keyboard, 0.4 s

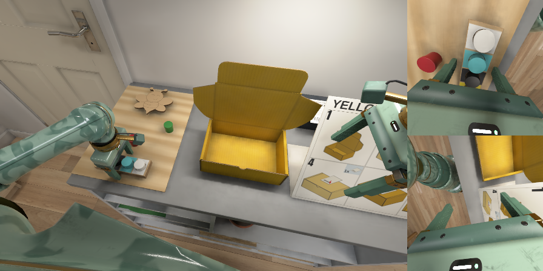R 271 325 172, -25 97 5, 19 0 98, 110. L -253 542 280, -1 100 0, -20 0 -98, 80. Base. Head 20 54. Camera 567, 0 81 58, 100 0 0

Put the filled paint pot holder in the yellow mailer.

L> x36
